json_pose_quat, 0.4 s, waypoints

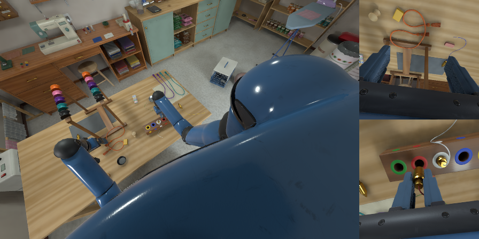R 542 -208 129, 0 0 -100, 7 100 0, 19. L 496 230 284, 35 0 -94, 0 100 0, 94. Camera 83 -38 937, 38 -28 -88, -59 -81 0
{"right": {"position": [0.542, -0.208, 0.129], "rotation": [0.001, 0.035, 0.999, 0.000], "gripper": 0.019}, "left": {"position": [0.496, 0.230, 0.284], "rotation": [0.175, 0.002, 0.985, 0.000], "gripper": 0.094}}

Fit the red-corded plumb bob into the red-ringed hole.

{"right": {"position": [0.541, -0.207, 0.113], "rotation": [0.008, 0.035, 0.999, -0.010], "gripper": 0.000}}
